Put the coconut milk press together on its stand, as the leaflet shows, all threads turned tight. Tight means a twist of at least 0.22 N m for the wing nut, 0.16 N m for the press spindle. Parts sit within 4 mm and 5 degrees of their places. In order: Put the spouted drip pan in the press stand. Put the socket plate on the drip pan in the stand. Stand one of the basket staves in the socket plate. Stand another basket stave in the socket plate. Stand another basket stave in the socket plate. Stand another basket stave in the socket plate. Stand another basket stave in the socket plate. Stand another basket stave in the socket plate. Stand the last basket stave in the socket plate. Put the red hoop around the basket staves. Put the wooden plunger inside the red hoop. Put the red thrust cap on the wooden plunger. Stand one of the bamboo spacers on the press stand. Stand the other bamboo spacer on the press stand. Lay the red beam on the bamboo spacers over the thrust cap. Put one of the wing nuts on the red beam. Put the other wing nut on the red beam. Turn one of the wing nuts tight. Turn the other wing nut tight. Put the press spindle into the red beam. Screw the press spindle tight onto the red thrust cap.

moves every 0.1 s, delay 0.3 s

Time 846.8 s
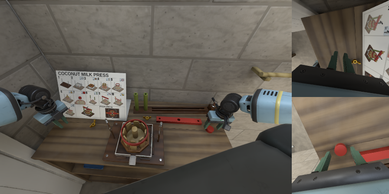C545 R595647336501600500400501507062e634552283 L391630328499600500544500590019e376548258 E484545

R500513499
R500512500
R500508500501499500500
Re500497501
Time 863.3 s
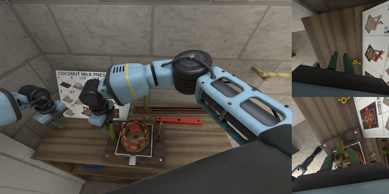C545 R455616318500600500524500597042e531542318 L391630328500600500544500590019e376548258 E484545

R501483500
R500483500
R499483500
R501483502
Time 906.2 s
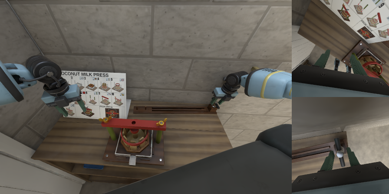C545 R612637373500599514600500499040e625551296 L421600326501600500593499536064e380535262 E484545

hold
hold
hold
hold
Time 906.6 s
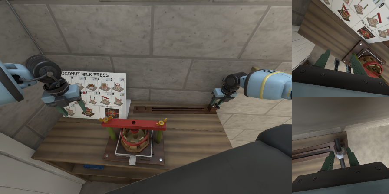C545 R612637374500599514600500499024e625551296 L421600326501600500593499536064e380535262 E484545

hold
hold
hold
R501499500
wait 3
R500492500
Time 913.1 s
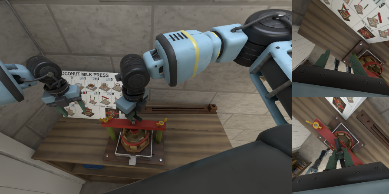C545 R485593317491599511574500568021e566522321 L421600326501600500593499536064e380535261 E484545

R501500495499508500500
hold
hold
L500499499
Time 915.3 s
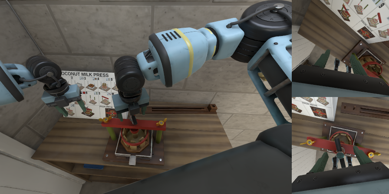C545 R485593317495599513594500535094e562519320 L421600326501600500593499536064e380535262 E484545

R500500499495500498500
R501501497488500495500
R507501499488500495500
R517500505494500498500
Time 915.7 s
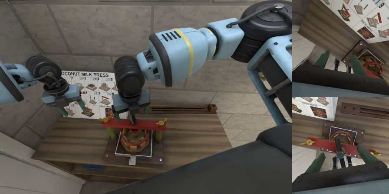C545 R485593317496599511594500535101e562520321 L421600326501600500593499536064e380535262 E484545

R518500513
R510500521
R509501525500497500500
R517501526500493500500e516502499
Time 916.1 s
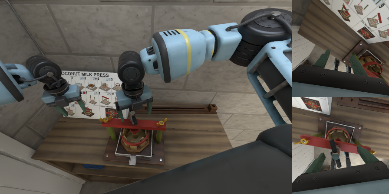C545 R491593321500600500594500535101e566523321 L421600326501600500593499536064e380535262 E484545

R525501517500490500500
R528500504501488500500
R523501489500487500500
R513501478500487500500
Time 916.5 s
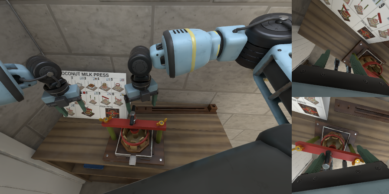C545 R499594329500600499589500546101e573524321 L421600326501600500593499536064e380535262 E484545

R497501475500487500500
R482500478500487500500
R471501488500487499500e470498505
R465501501500487500500e464498504
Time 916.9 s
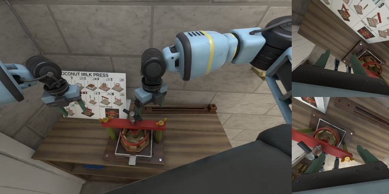C545 R503594322500600500580500560100e579525320 L421600326501600500593499536064e380535262 E484545

R468501516500488500500
R475501528500488500500
R490503533500487500500
R504501533501487501500
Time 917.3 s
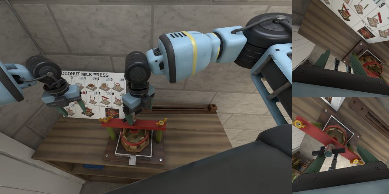C545 R490594322501600500567499575101e566525322 L421600326501600501593499536064e380535262 E484545

R517500525501488501500
R525501512500488500500
R524501496500487500500
R518501482500487500500e519496497
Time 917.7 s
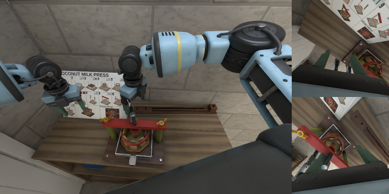C545 R490595335501600500551500586101e566528323 L421600326501600500593499536064e380535262 E484545

R505501474500487500500
R490501471500487500500
R476501477500487500500
R466501488500487500500
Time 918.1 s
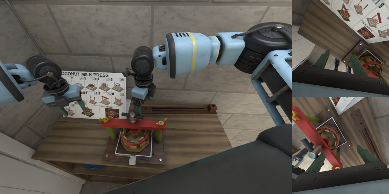C545 R496596328501600500531499595100e573528322 L421600327501600500593499536064e380535262 E484545

R464501503500487500500
R467501517500488500500e468503500
R479501527500488500500
R493501532500487500500
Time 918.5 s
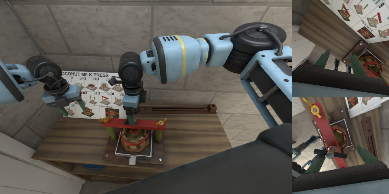C545 R484596324501600500514499599101e561529323 L421600327501600500593499536064e380535262 E484545

R508501528501488500500
R520501518501488501500
R524501503500487501500
R523501487500487500500
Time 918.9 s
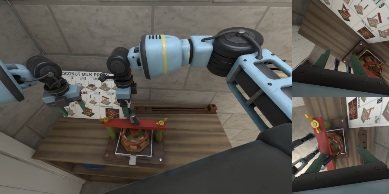C545 R480596336501600500495500600101e556532323 L421601327501600500593499536064e380535262 E484545

R513501475500487500500e515495499
R500501468500487500500e502494499
R485501469500487499500
R472501476500488499500
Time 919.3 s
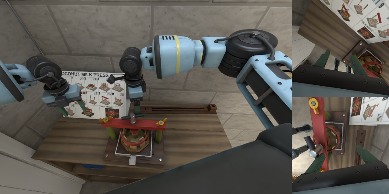C545 R488597332500600501476499597100e565531323 L421600326501600500593499536064e380535262 E484545

R466501490499490500500
R467501506500494500500
R477501520500497500500
R489501529e489503499
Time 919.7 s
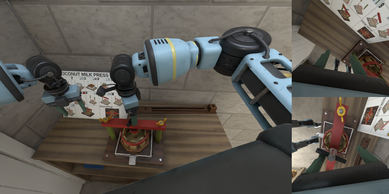C545 R479597323501600501459500591101e555532323 L421600326501600500593499536064e380535262 E484545

R504501530e503501501
R518501525e516501502
R528501513e527500503
R531501498e532497502
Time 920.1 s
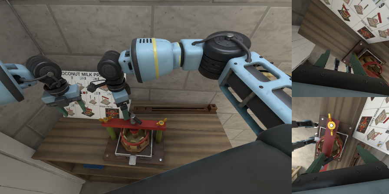C545 R473597332501600500456500590101e550533323 L421600326501600500593499536064e380535262 E484545

R526503483500500500500e527498501
R515500473e518495499
R501500470
R486501472
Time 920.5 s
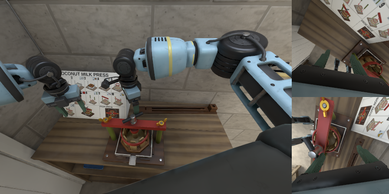C545 R486598331500600501457499590100e561532324 L421600326501600500593499536064e380535261 E484545

R474501483
R469501496
R472501512
R481501524
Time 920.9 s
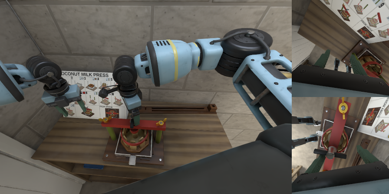C545 R481599322501600501456499590101e557532324 L421600326501600500593499536064e380535262 E484545

R495502530e494502499
R509501530
R522501522
R530502508
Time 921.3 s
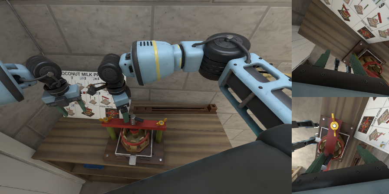C545 R473599330501600500456500590101e549534323 L421600326501600500593499536064e380535262 E484545

R529501493
R523500479
R513501474e515495500
R503501475e503493499
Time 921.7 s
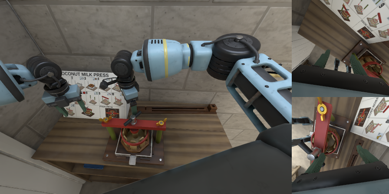C545 R483600335500600500457500590100e559534324 L421601326501600500593499536064e380535262 E484545

R503501475e502495499
R510499473
R509501477
R498499487
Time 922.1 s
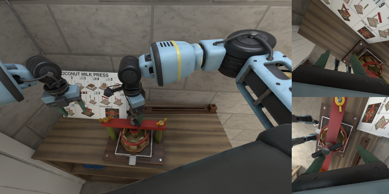C545 R487600324500600501456499590101e563532324 L421600327501600501593499536064e380535262 E484545

R490499494
R489500496
R492501497
hold
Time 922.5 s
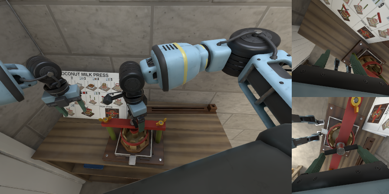C545 R487600317500600501457499590101e563532324 L421600326501600500593499536064e380535262 E484545

hold
hold
R500500501
R499499502
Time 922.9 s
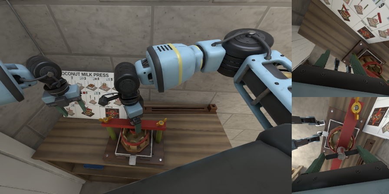C545 R485600317501600501457499590101e561532324 L421600326501600500593499536064e380535262 E484545

R499499503
R499499502499500501500
hold
R500500500500500500500
R500500500500500500460
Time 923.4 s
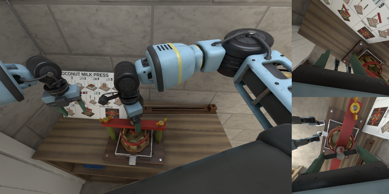C545 R485600317500600500457500590101e561532324 L421600326501600500593499536064e380535262 E484545

R500500500500500500460
R500500500500500500460
R500500501501500500490
R500500501501502500490
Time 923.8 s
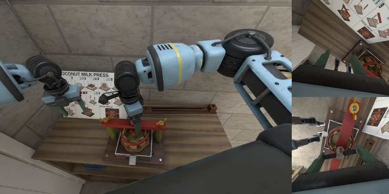C545 R485600317500600500457500590091e562532324 L421600326501600500593499536064e380535262 E484545

R500500501500512500490
R500500501501522500500
R500500501501526500500e498495499
R500500501500526500500
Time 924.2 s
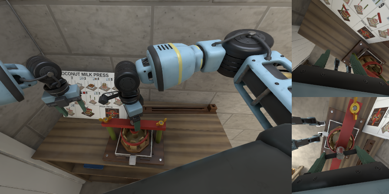C545 R485600317500600500460500591090e562532324 L421600326501600500593499536064e380535262 E484545

R500500501500523500500
R500500501500520499500
R500500501500519499500
R500500501500518500500e498495499
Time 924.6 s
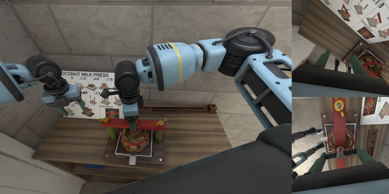C545 R485600317500600500496500600090e561531324 L421600326501600500593499536064e380535262 E484545

R500500500500518500500
R500500500500518499500
R500500500500518500500
R500500500500519500500
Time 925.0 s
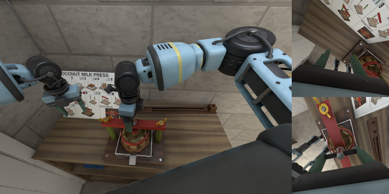C545 R485600317500600500524500597090e561530323 L421600326501600500593499536064e380535262 E484545

R500500500500519500500
R500500500500517500500
R500500500500511500500
hold
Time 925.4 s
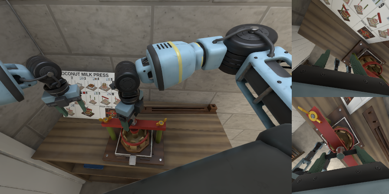C545 R485600317500600500550500587090e561529323 L421600326501600500593499536064e380535262 E484545

hold
R500500500500501500513
hold
hold
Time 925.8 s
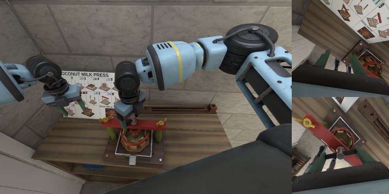C545 R485600317500600500560500580090e561529323 L421600326501600500593499536064e380535262 E484545

hold
R500499500
R500493500
R500486500
R500483500e500487497
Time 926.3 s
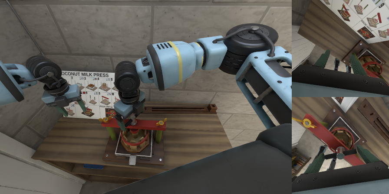C545 R485600317500600500561500579103e561529323 L421600326501600500593499536064e380535262 E484545

R503482500e504487497
R515479501
R529476501
R542474502
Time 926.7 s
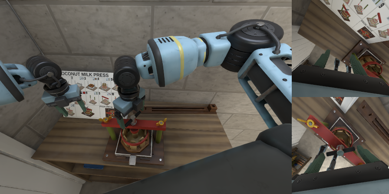C545 R485594317500600500561500579103e562525322 L421600326501600500593499536064e380535262 E484545

R550474502
R553475502e552491484
R553475502500499499500
R551476501
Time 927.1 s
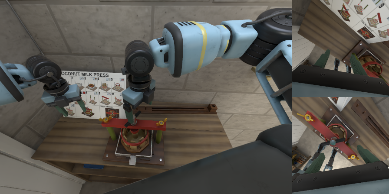C545 R499583318500600500561500579103e580521319 L421600326501600500593499536064e380535262 E484545

R546480501
R535490502
R523500501
R510503500
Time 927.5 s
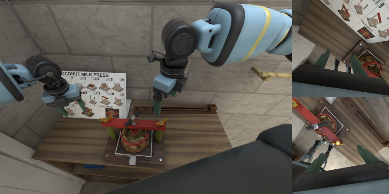C545 R524572319500600501560499580103e602520310 L421600326501600500593499536064e380535262 E484545

hold
R500500500
hold
hold
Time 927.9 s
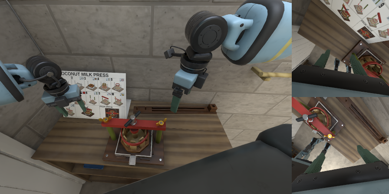C545 R530572319500600501560499580103e607522307 L421600326501600500593499536064e380535262 E484545

hold
hold
hold
hold
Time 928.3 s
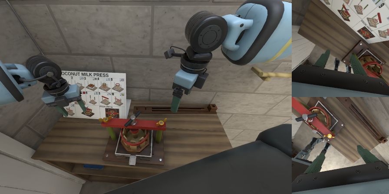C545 R531572319501600501560499580103e607522308 L421600326501600500593499536064e380535262 E484545

hold
hold
hold
hold
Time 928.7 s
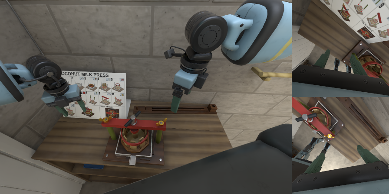C545 R531572319501600501560499580103e607522308 L421600326501600500593499536064e380535262 E484545

done
